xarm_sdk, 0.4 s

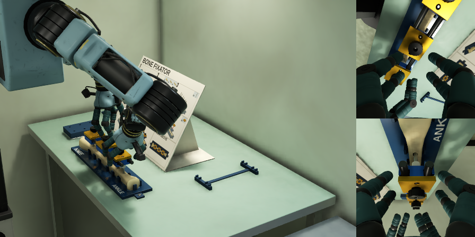R 298 -28 93, 0 59 -81, -100 -1 0, 70, tips 19 -43 131, 19 43 131, -19 43 131, -19 -43 131. L 307 57 142, 4 -7 -100, 87 49 1, 38, tips 19 27 131, 19 -27 131, -19 -27 131, -19 27 131. Base. Camera -315 -1367 795, 48 79 -37, 85 -52 0
right.set_servo_cartesian([298.0, -27.6, 93.4, -179.8, 36.1, -89.5])
right.set_gripper_position(531)
right.move_thumb(18.6, -43.1, 131.2)
right.move_index(18.6, 42.8, 131.0)
right.move_middle(-18.6, 42.9, 131.4)
right.move_ring(-18.6, -43.0, 131.1)
left.set_servo_cartesian([307.1, 57.1, 142.0, 179.7, 4.6, 119.5])
left.set_gripper_position(289)
left.move_thumb(18.5, 27.2, 131.3)
left.move_index(18.6, -27.0, 131.1)
left.move_middle(-18.6, -26.9, 131.1)
left.move_ring(-18.6, 26.9, 131.1)
base.move(0.0, 0.0, 0.0)

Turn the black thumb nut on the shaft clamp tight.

right.set_servo_cartesian([297.0, -26.5, 88.8, -179.7, 36.0, -89.5])
right.set_gripper_position(534)
right.move_thumb(18.6, -43.3, 131.2)
right.move_index(18.6, 43.4, 131.0)
right.move_middle(-18.6, 43.1, 131.4)
right.move_ring(-18.6, -43.3, 131.1)
left.set_servo_cartesian([306.4, 56.5, 141.4, 179.9, 4.7, 120.0])
left.set_gripper_position(299)
left.move_thumb(18.5, 27.6, 131.4)
left.move_index(18.6, -28.0, 131.5)
left.move_middle(-18.6, -27.8, 131.3)
left.move_ring(-18.6, 27.9, 131.3)
